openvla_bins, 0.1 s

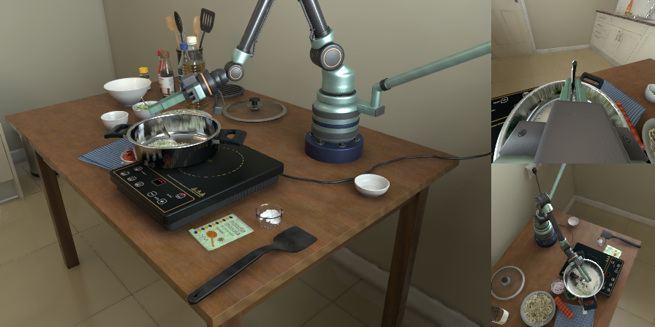R -241 -143 1093, -90 43 -3, -24 -43 87, 7. Camera 556, -3 -89 -45

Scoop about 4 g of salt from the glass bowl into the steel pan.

128 128 128 128 128 128 0
